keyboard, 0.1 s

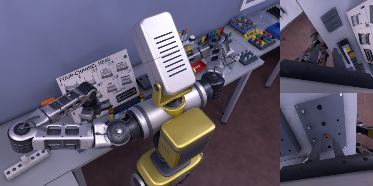R 161 1152 976, 0 100 0, 56 0 -83, 33. L -183 984 665, 0 100 0, 18 0 98, 36. Base. Camera 1216, 2 76 65, 100 -3 0

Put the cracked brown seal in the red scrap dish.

-
